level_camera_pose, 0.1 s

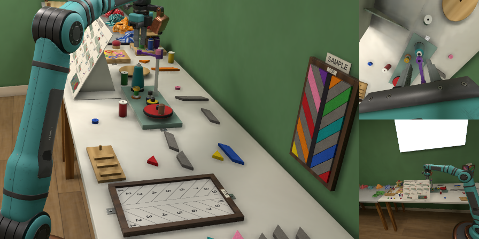R -122 466 1763, 0 100 0, 47 0 88, 37. Base. Camera 690, 3 41 91, 100 -8 0
R470617691500600500547500588037 B500500500

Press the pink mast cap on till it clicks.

R468604682500600501547499588060
